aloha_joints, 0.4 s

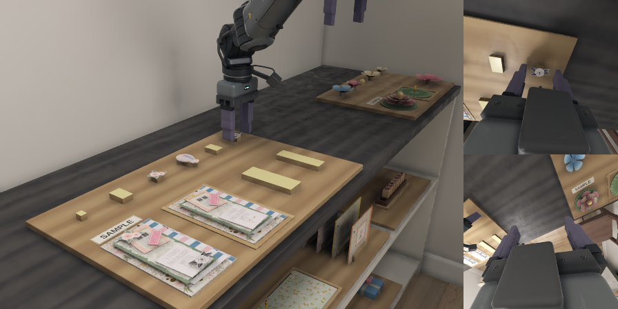R joints 4 0 -7 98 0 -101 7, 450 -196 1066, 0 0 -100, 0 -100 0, 94. L joints 10 -5 -12 52 5 -62 27, 425 148 839, 0 0 -100, 33 -94 0, 56. Torso joints 727. Base. Camera -410 716 1224, 76 -51 -40, -55 -84 1
[0.170, -0.079, -0.202, 0.906, 0.090, -1.087, 0.468, 0.59, 0.065, -0.007, -0.123, 1.704, 0.003, -1.769, 0.121, 1.00, 0.727, 0.000, 0.000, 0.000]

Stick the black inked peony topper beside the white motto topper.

[0.170, -0.079, -0.200, 0.903, 0.092, -1.085, 0.471, 0.38, 0.065, -0.007, -0.123, 1.704, 0.003, -1.769, 0.120, 1.00, 0.727, 0.000, 0.000, 0.000]
